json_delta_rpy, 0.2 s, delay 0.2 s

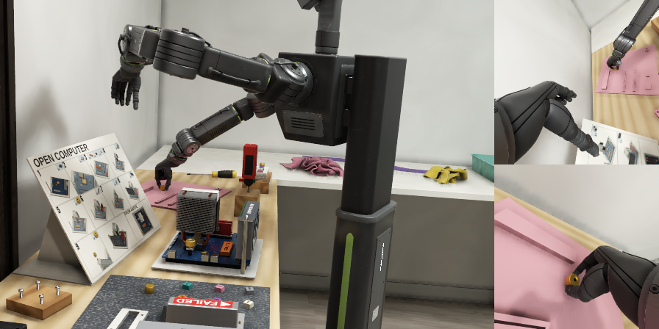R 662 -55 24, 0 0 -100, 100 -6 0, 8, tips 13 24 104, 13 53 105, 5 37 56, -8 34 51, -18 33 46. L 494 295 351, 0 0 -100, -87 50 0, 81, tips 13 10 103, 18 -89 104, 3 -90 105, -11 -90 102, -24 -88 86. Base. Camera -581 1422 513, 51 -84 -20, -85 -53 6

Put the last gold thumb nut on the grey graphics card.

{"right": {"position": {"x": 0.0, "y": 0.1, "z": 7.2}, "grip": 0.00, "middle": {"middle_x": 0.1, "middle_y": 1.1, "middle_z": -2.2}, "ring": {"ring_x": 0.1, "ring_y": 0.9, "ring_z": -2.2}, "little": {"little_x": -0.3, "little_y": 1.2, "little_z": -2.1}}}
